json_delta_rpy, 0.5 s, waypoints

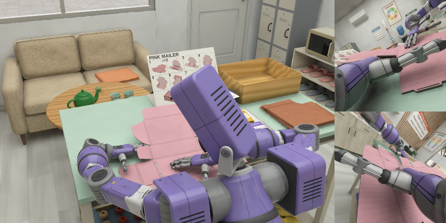R 443 -41 785, 14 16 -98, 59 78 21, 96, tips 122 1 31, 26 145 96, 3 156 98, -18 146 97. L 629 159 780, -9 -45 -89, -14 89 -44, 96, tips 122 -1 32, 28 -137 105, 7 -149 106, -17 -143 100. Base. Camera -485 450 1679, 81 -32 -48, -37 -93 -1

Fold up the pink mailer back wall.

{"right": {"position": {"x": -1.4, "y": -3.0, "z": -14.9}, "rotation": {"roll": -3.7, "pitch": 3.8, "yaw": -0.3}, "thumb": {"thumb_x": 0.7, "thumb_y": 0.0, "thumb_z": 0.6}, "index": {"index_x": 2.5, "index_y": -10.5, "index_z": 11.0}, "middle": {"middle_x": 3.1, "middle_y": -12.1, "middle_z": 12.5}, "ring": {"ring_x": 2.9, "ring_y": -10.9, "ring_z": 10.8}}, "left": {"position": {"x": 10.0, "y": -1.9, "z": 14.0}, "rotation": {"roll": 4.0, "pitch": -4.7, "yaw": -4.1}, "thumb": {"thumb_x": 0.1, "thumb_y": -0.5, "thumb_z": 0.3}, "index": {"index_x": -3.3, "index_y": -5.2, "index_z": -5.3}, "middle": {"middle_x": -10.1, "middle_y": 1.7, "middle_z": 2.0}, "ring": {"ring_x": -0.1, "ring_y": 0.0, "ring_z": 0.0}}, "base": {"forward": 0.2, "left": -0.2, "turn_left": 0.0}}
